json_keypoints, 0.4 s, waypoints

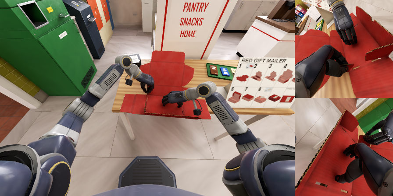R 456 -156 817, 21 -2 -98, 18 98 1, 77, tips 14 1 124, 20 93 125, 4 93 125, -13 94 122, -27 93 108. L 528 -3 871, 3 -1 -100, -3 100 -1, 0, tips 14 -37 124, 20 -51 124, 4 -52 126, -13 -54 121, -31 -51 109. Base. Head 0 52. Camera 106 -1 1344, 61 0 -79, 0 -100 0
{"right": {"points": [430.8, -153.2, 934.4, 447.0, -203.7, 816.3, 464.2, -108.0, 817.7], "thumb": [14.0, 0.8, 123.8], "index": [19.8, 93.5, 125.1], "middle": [4.0, 92.6, 125.3], "ring": [-12.7, 94.1, 121.7], "little": [-27.1, 93.2, 107.7]}, "left": {"points": [524.8, -1.7, 991.2, 528.0, 7.3, 871.2, 528.5, -12.7, 871.4], "thumb": [14.0, -37.3, 124.4], "index": [20.1, -50.7, 123.7], "middle": [4.1, -51.9, 125.7], "ring": [-12.9, -53.8, 121.2], "little": [-31.4, -50.8, 109.4]}, "base": [0.0, 0.0, 0.000], "head": [-0.002, 0.908]}

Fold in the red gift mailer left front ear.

{"right": {"points": [432.3, -151.5, 925.9, 448.0, -203.3, 808.5, 465.0, -108.9, 808.3], "thumb": [15.0, 1.9, 124.3], "index": [20.7, 92.1, 125.9], "middle": [4.0, 92.8, 125.3], "ring": [-12.6, 94.3, 121.7], "little": [-28.2, 94.9, 107.1]}, "left": {"points": [483.3, -9.2, 965.4, 500.3, 3.2, 846.8, 502.9, -16.6, 846.8], "thumb": [16.0, -50.6, 119.9], "index": [20.0, -47.4, 123.0], "middle": [4.5, -46.1, 122.9], "ring": [-12.1, -52.0, 120.3], "little": [-23.0, -49.9, 108.2]}, "head": [-0.004, 0.906]}
